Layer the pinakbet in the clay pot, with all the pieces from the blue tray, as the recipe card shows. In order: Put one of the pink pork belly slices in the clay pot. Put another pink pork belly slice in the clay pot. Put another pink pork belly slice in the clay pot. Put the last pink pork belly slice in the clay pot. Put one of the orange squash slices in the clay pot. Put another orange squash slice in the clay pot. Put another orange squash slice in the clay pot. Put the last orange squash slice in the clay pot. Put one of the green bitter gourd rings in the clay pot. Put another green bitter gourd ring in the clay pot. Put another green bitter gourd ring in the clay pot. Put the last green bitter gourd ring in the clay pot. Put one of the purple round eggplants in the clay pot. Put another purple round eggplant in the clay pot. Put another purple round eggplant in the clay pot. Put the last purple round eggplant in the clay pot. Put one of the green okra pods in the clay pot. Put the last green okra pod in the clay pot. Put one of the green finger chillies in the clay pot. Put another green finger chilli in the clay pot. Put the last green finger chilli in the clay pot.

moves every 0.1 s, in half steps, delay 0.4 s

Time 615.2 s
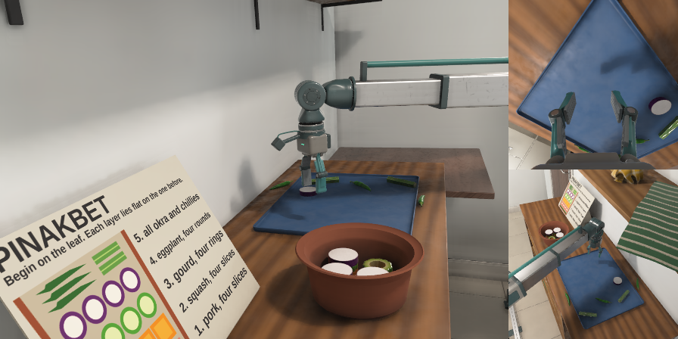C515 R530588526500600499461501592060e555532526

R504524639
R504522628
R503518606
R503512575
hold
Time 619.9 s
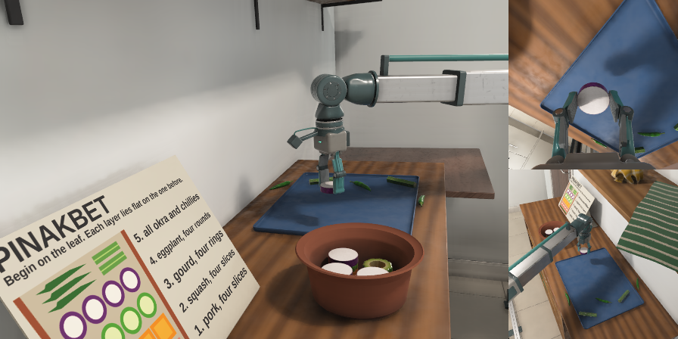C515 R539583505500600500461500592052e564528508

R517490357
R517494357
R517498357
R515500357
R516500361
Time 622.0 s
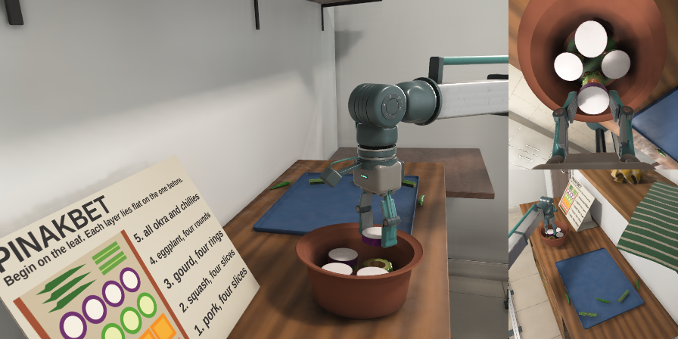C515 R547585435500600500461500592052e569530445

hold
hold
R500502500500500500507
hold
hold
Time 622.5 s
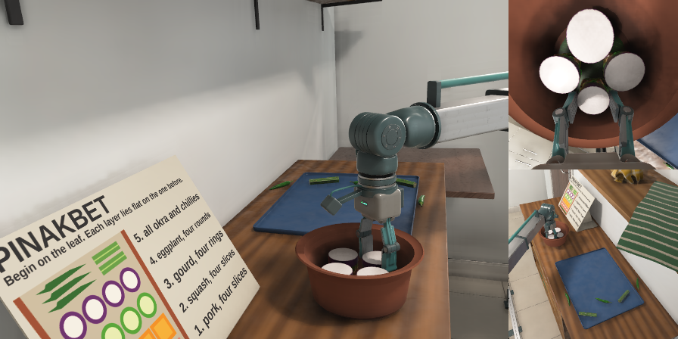C515 R547596434500600500461500592052e569540445

hold
R500496500
R500474500
R502446505
R508414521
R518396545500502500500
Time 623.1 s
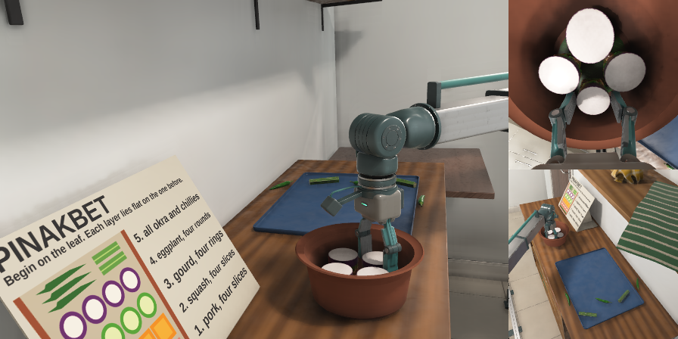C515 R547596434500600500461500592059e569540445

R532412579500512500500
R543440609501522498500
R550470628501532498500
R553488636500536500500
R554500638500536500500
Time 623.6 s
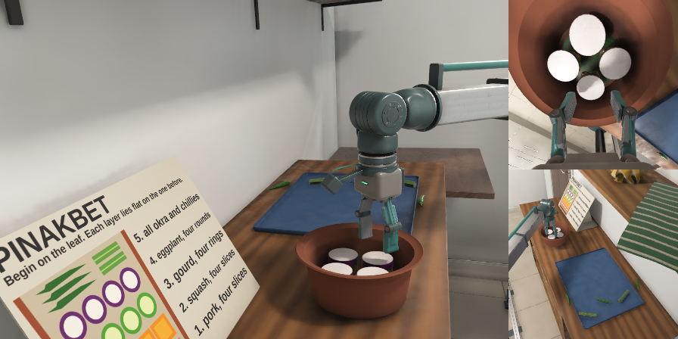C515 R548585437500600500461500592059e570530448

R556506639500536500500
R556510639500536500500
R554514638500538500500
R554516638503538499500
R554518638503538499500
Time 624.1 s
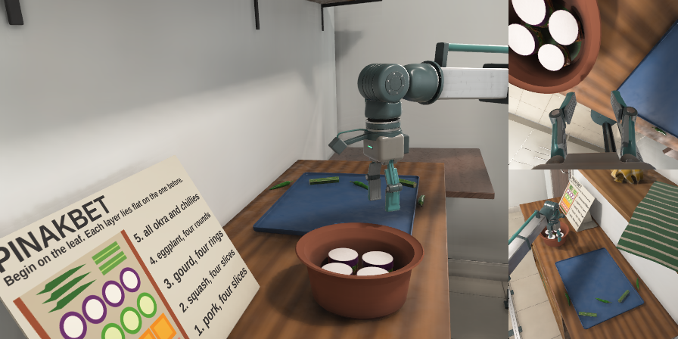C515 R558577462500600500480500598059e581523470

R554520638503536499500
R554520638500536500500
R554520638500536500500
R555520636500538500500
R555520636503538499500
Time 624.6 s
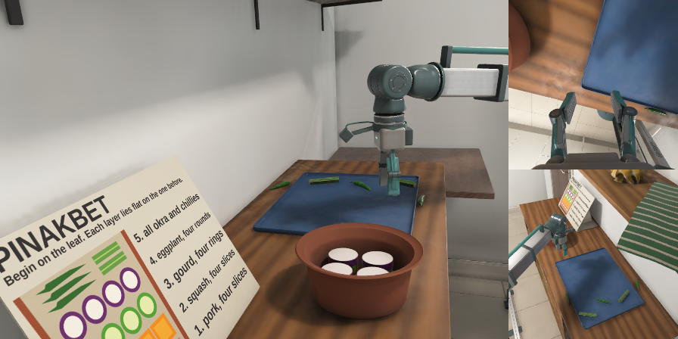C515 R569580490500600500507500600059e593526495

R557520637503538499500
R556520639502536501500
R556520639500536500500
R554520638500536500500
R554520638501536498500
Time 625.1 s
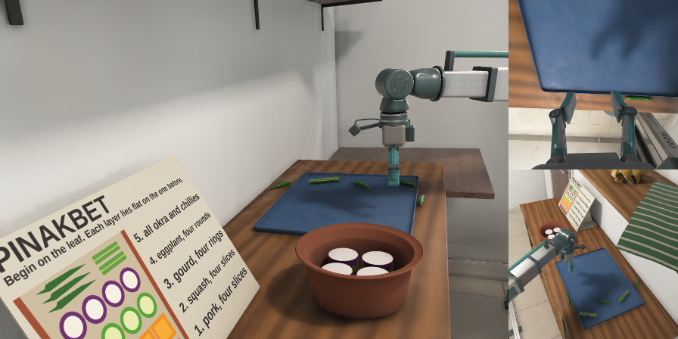C515 R580584518500600499532501595059e605530520

R554520638503538499500
R554520638503538499500
R555520636502538501500
R554518634500536500500
R546516615500532500500
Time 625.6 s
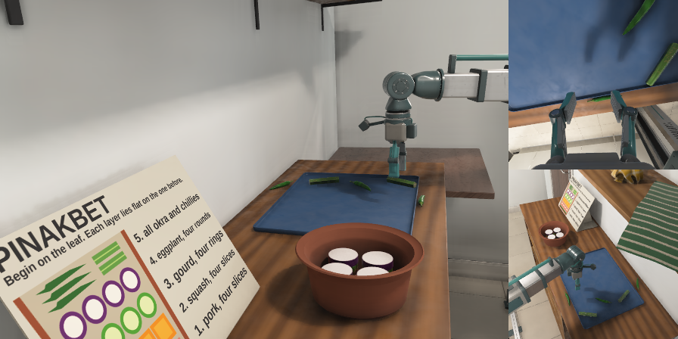C515 R592588546500600499556501583059e616533544

R537512592503528499500
R521508557503520499500
hold
hold
hold
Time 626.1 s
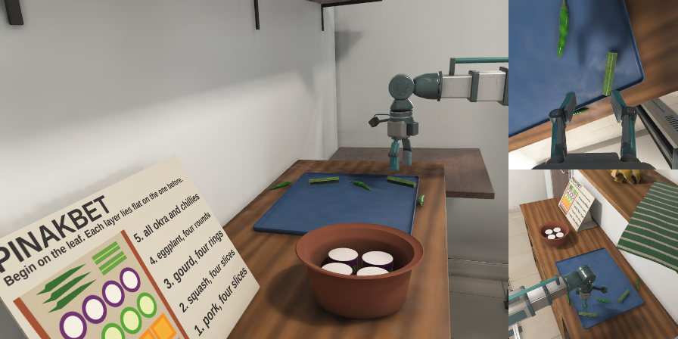C515 R603592573500600499575501566059e626536566

hold
R498520499500498500477
R498542499
R498560499
R498564499
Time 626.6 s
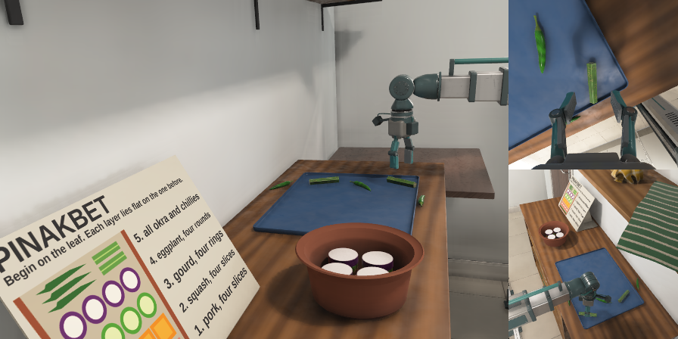C515 R605593581500600500581500559059e628537571

R500558500
R500546500
R500528500
hold
hold
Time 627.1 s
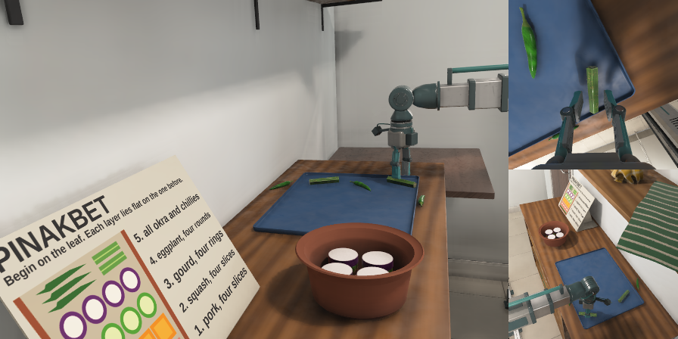C515 R605602580500600500580500560036e628544571

hold
hold
R500500500500500500479
hold
hold
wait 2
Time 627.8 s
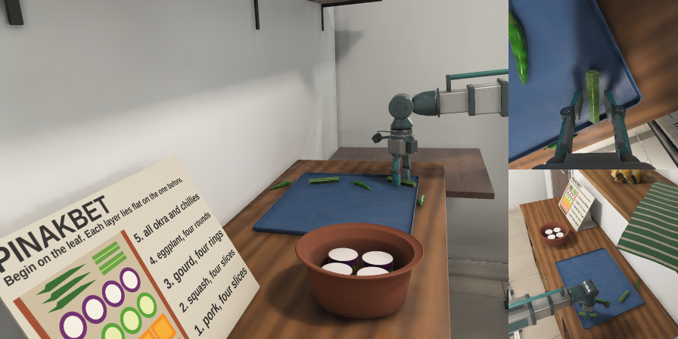C515 R605607580500600500580500560036e628549571

hold
R500486500
R501462498
R494434484
R481412457500502500500
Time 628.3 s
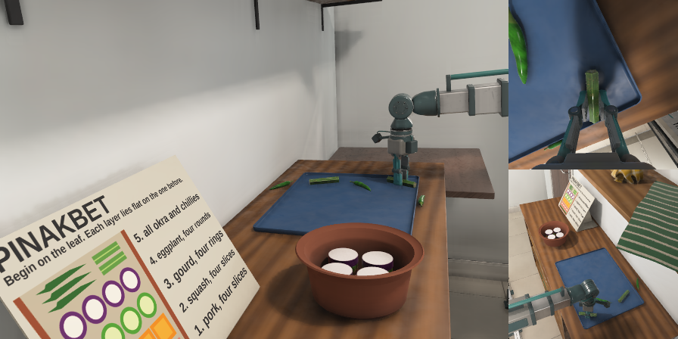C515 R605607580500600500580500560017e628549571

R467414425500504500500
R455434396500506500500
R445458379500506500500
R441474368500506500500
R440480366500506500500
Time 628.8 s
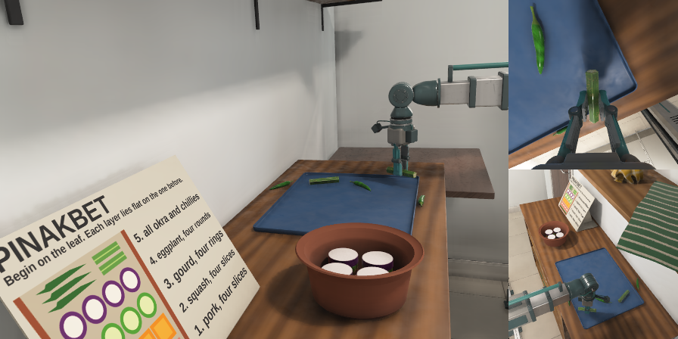C515 R603596577500600500580500559017e627542570

R441482364500506500500
R441484364497506501500
R439484363497506501500
R439484363497506501500
R439484363500506500500
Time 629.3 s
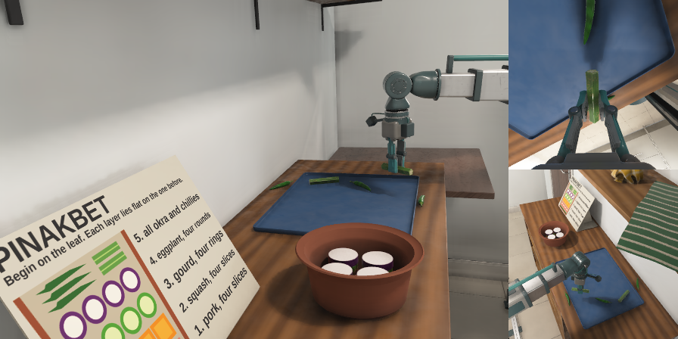C515 R592588552500600501583499556017e618533550

R439484363500506500500
R441484364500506500500
R441484364497506501500
R440484366497506501500
R440484366
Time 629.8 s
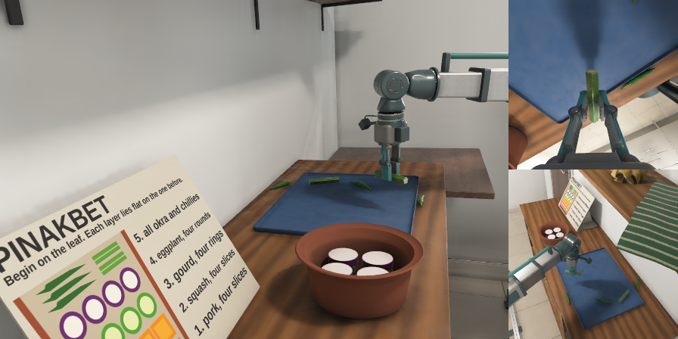C515 R579585524500600501585500552017e605530527

R441484364500506500500
R441484364500506500500
R439486363500506500500
R439490363498506499500
R439492363
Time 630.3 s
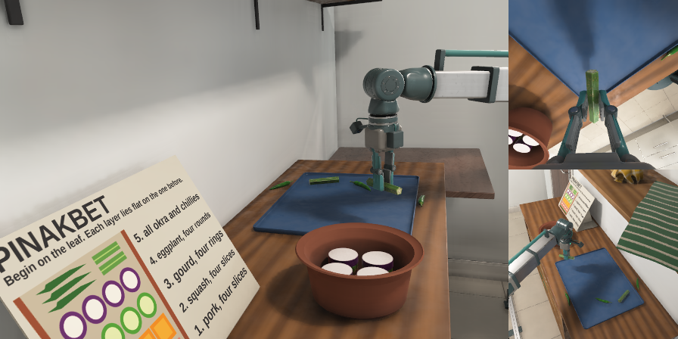C515 R567582497500600500587500549017e593527504

R439496363497506501500
R441498364499506502500
R441500364499506502500
R439500363500506500500
R439500363500506500500
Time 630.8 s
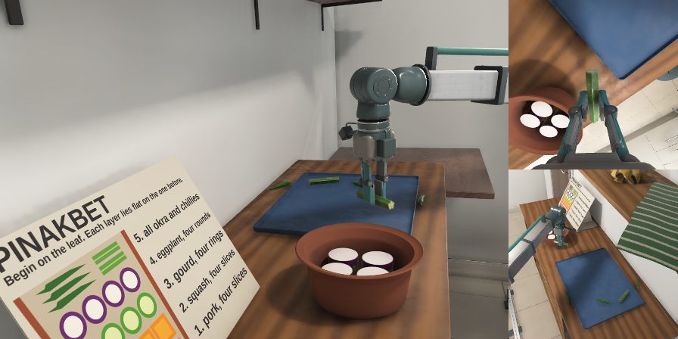C515 R554579469501600500589499545017e579525479

R439500363500506500500
R445500374
R455500396497504501500
R468500428497504501500
R482500460
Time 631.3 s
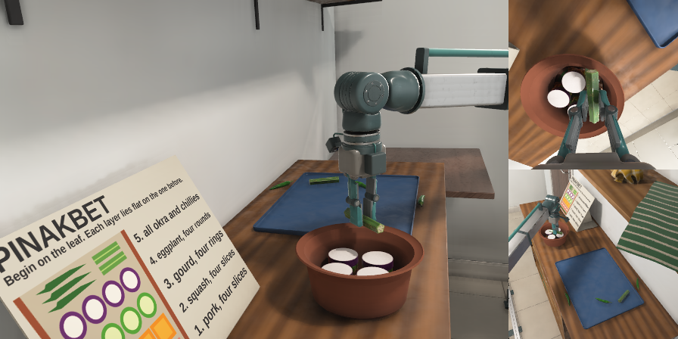C515 R542579441500600501591499541017e565525454

hold
R498498495500500500500
hold
hold
R500520500
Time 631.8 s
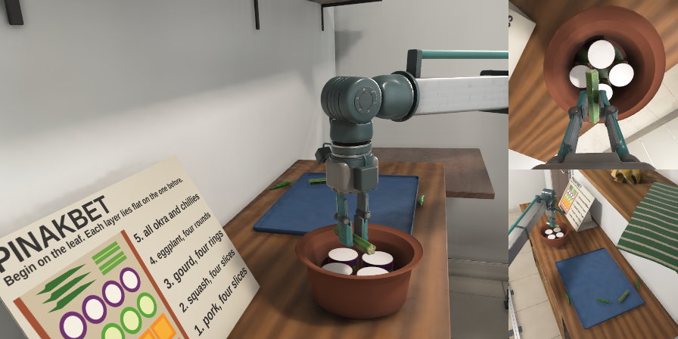C515 R534579424500600500592500539017e556525436

R499540502
R499558502
R499562502
R502556501
R502542501
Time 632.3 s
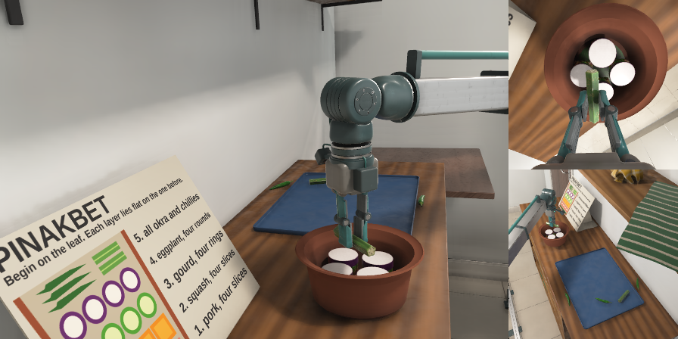C515 R534580424500600500592500539017e556525435

R500526500
hold
hold
hold
R500502500500500500506
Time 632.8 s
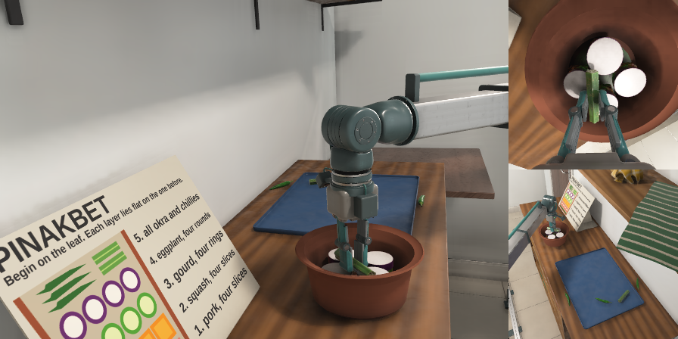C515 R534591424500600500592500539017e556535435

hold
hold
R500500500
R500494500
R500474500
R501452507
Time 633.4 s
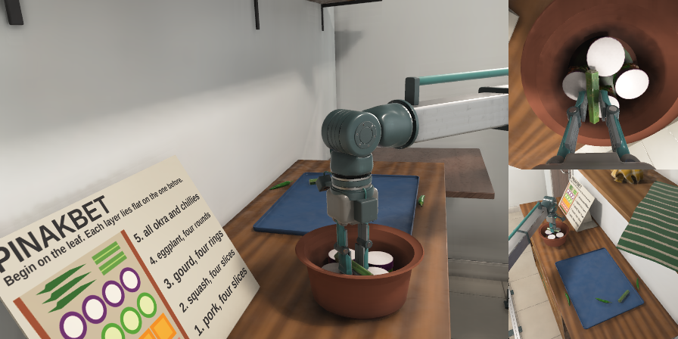C515 R534592424500600500592500539023e556536436

R502434536500496500500
R505430570500492500500
R508444603500484500500
R510468624500478500500
R510486635500474500500
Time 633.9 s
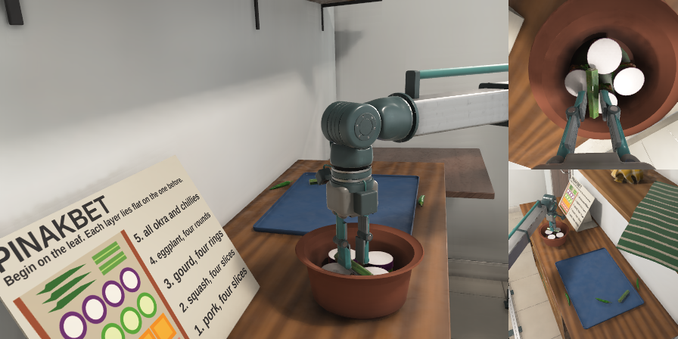C515 R534588425500600500592500539023e556533436

R510496639500472500500
R512498640500472500500
R511500642500472500500
R512502640500472500500
R510504639501472498500
